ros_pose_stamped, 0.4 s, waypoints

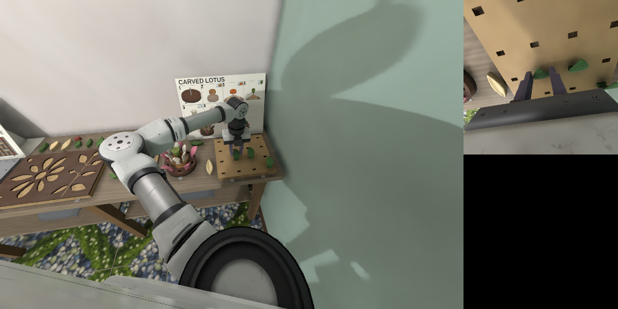R 717 69 857, -4 -2 -100, 31 -95 0, 33. Base. Camera 247 12 1389, 64 10 -76, 16 -99 0
pose: {position: {x: 0.7171, y: 0.0691, z: 0.8566}, orientation: {x: 0.988, y: 0.155, z: -0.023, w: 0.005}}
gripper: {position: 0.0331}
base: {forward: 0.0000, left: 0.0000, turn_left: 0.000}

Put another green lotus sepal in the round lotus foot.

pose: {position: {x: 0.7171, y: 0.0691, z: 0.8666}, orientation: {x: 0.988, y: 0.155, z: -0.024, w: 0.004}}
gripper: {position: 0.0319}
base: {forward: 0.0001, left: 0.0003, turn_left: 0.000}
